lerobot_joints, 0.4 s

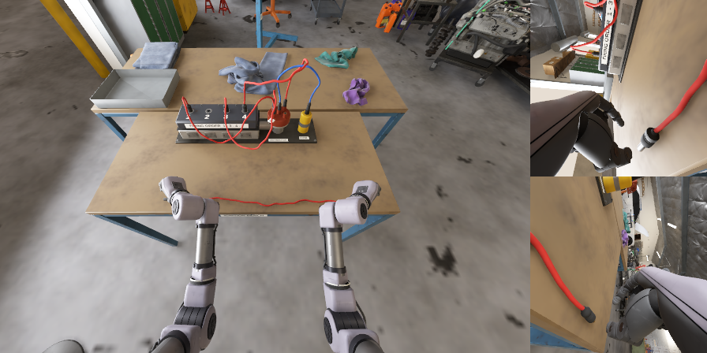R joints 8 -2 100 -49 -66 1, 510 -402 66, -1 -71 -71, 97 -18 16, 16, tips 15 25 124, 22 68 125, 5 44 74, -11 40 66, -27 37 59. L joints 10 -6 98 -51 -64 -2, 529 372 66, 2 71 -71, -98 -13 -16, 21, tips 15 -21 124, 23 -71 125, 5 -44 74, -11 -40 66, -27 -38 59. Torso joints 399. Base. Head 0 59. Camera 228 0 697, 51 0 -86, 0 -100 0
{"right_j1.pos": 8.3, "right_j2.pos": -1.8, "right_j3.pos": 99.9, "right_j4.pos": -48.9, "right_j5.pos": -66.2, "right_j6.pos": 0.5, "right_grip.pos": 17, "right_thumb_x.pos": 14.6, "right_thumb_y.pos": 24.9, "right_thumb_z.pos": 124.3, "right_index_x.pos": 22.4, "right_index_y.pos": 68.1, "right_index_z.pos": 125.5, "right_middle_x.pos": 5.0, "right_middle_y.pos": 43.5, "right_middle_z.pos": 74.2, "right_ring_x.pos": -11.3, "right_ring_y.pos": 39.7, "right_ring_z.pos": 65.9, "right_little_x.pos": -27.0, "right_little_y.pos": 37.2, "right_little_z.pos": 59.5, "left_j1.pos": 10.2, "left_j2.pos": -6.2, "left_j3.pos": 97.5, "left_j4.pos": -51.3, "left_j5.pos": -63.6, "left_j6.pos": -1.6, "left_grip.pos": 22, "left_thumb_x.pos": 15.0, "left_thumb_y.pos": -21.4, "left_thumb_z.pos": 124.1, "left_index_x.pos": 22.7, "left_index_y.pos": -71.2, "left_index_z.pos": 125.3, "left_middle_x.pos": 5.0, "left_middle_y.pos": -43.7, "left_middle_z.pos": 74.3, "left_ring_x.pos": -11.3, "left_ring_y.pos": -40.4, "left_ring_z.pos": 65.8, "left_little_x.pos": -27.1, "left_little_y.pos": -37.8, "left_little_z.pos": 59.4, "t1.pos": 399.5, "forward.pos": 0.0, "left.pos": 0.0, "turn_left.pos": 0.0, "pan.pos": -0.1, "tilt.pos": 59.1}

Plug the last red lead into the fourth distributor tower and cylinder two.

{"right_j1.pos": 7.3, "right_j2.pos": -1.4, "right_j3.pos": 98.1, "right_j4.pos": -49.4, "right_j5.pos": -64.3, "right_j6.pos": 2.7, "right_grip.pos": 17, "right_thumb_x.pos": 14.2, "right_thumb_y.pos": 24.5, "right_thumb_z.pos": 124.5, "right_index_x.pos": 22.5, "right_index_y.pos": 67.5, "right_index_z.pos": 125.6, "right_middle_x.pos": 5.0, "right_middle_y.pos": 43.6, "right_middle_z.pos": 73.6, "right_ring_x.pos": -11.3, "right_ring_y.pos": 39.7, "right_ring_z.pos": 66.0, "right_little_x.pos": -27.2, "right_little_y.pos": 37.2, "right_little_z.pos": 59.6, "left_j1.pos": 9.0, "left_j2.pos": -6.3, "left_j3.pos": 95.8, "left_j4.pos": -52.6, "left_j5.pos": -61.8, "left_j6.pos": 0.8, "left_grip.pos": 22, "left_thumb_x.pos": 14.9, "left_thumb_y.pos": -21.5, "left_thumb_z.pos": 124.0, "left_index_x.pos": 22.8, "left_index_y.pos": -71.0, "left_index_z.pos": 125.2, "left_middle_x.pos": 5.0, "left_middle_y.pos": -43.7, "left_middle_z.pos": 74.2, "left_ring_x.pos": -11.6, "left_ring_y.pos": -40.4, "left_ring_z.pos": 65.2, "left_little_x.pos": -27.4, "left_little_y.pos": -37.7, "left_little_z.pos": 59.5, "t1.pos": 399.4, "forward.pos": 0.1, "left.pos": -0.1, "turn_left.pos": 0.0, "pan.pos": 0.0, "tilt.pos": 59.1}
